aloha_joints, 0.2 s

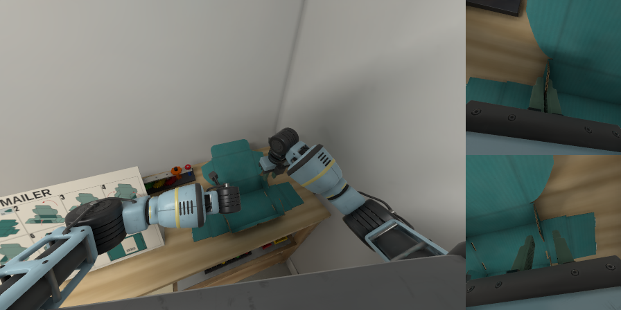R joints 59 25 -39 89 43 -104 23, 534 -209 101, 11 3 -99, 23 -97 0, 32. L joints 74 9 -92 90 23 -89 99, 499 7 44, 58 14 -80, 23 -97 -1, 2. Torso joints 487. Base. Head -6 43. Camera 134 -9 616, 73 -8 -68, -11 -99 0
[1.296, 0.160, -1.604, 1.572, 0.409, -1.555, 1.721, 0.02, 1.024, 0.436, -0.680, 1.557, 0.753, -1.808, 0.403, 0.29, 0.487, 0.000, 0.000, 0.000, -0.109, 0.751]

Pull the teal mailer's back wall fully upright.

[1.281, 0.147, -1.640, 1.582, 0.328, -1.574, 1.770, 0.00, 1.025, 0.436, -0.679, 1.558, 0.753, -1.807, 0.403, 0.29, 0.487, 0.000, 0.000, 0.000, -0.109, 0.751]
